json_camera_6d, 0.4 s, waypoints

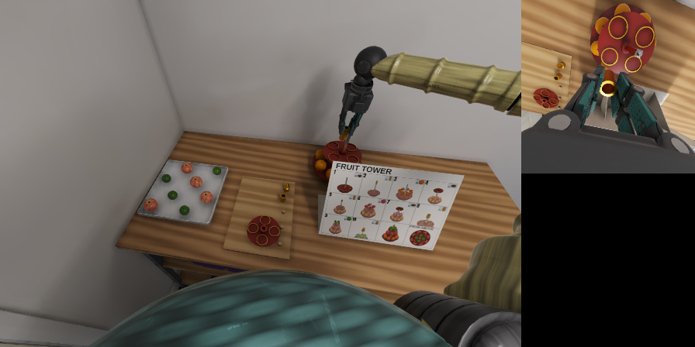R 318 -171 815, 0 65 76, 99 12 -10, 22. Base. Head -13 50. Camera 818, 0 -65 -76
{"arm": {"position": [0.318, -0.171, 0.815], "rotation": [0.161, -0.748, 0.644, 0.987, 0.123, -0.104], "gripper": 0.022}, "base": [0.000, 0.000, 0.000], "head": [-0.220, 0.867]}

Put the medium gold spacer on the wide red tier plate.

{"arm": {"position": [0.359, -0.204, 0.815], "rotation": [0.162, -0.752, 0.639, 0.987, 0.119, -0.109], "gripper": 0.000}, "base": [0.000, 0.000, 0.000], "head": [-0.219, 0.867]}
